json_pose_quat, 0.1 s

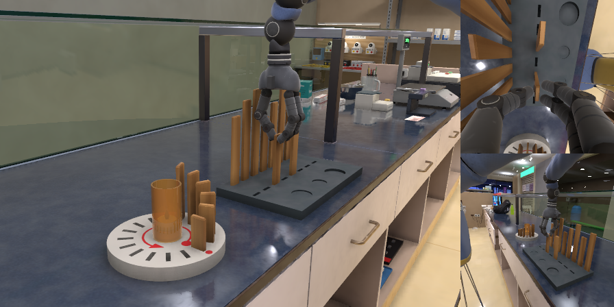R 630 -145 164, -5 1 -100, -99 11 5, 13, tips 0 -18 176, 15 17 178, -15 16 178. Base. Camera 222 863 423, 46 -84 -28, -87 -49 2
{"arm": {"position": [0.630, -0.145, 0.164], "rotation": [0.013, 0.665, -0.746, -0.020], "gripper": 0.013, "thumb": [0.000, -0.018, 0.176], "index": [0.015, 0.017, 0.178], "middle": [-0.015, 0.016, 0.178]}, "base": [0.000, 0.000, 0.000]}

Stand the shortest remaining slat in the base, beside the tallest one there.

{"arm": {"gripper": 0.006, "thumb": [0.000, -0.014, 0.176], "index": [0.015, 0.013, 0.178], "middle": [-0.015, 0.011, 0.178]}}
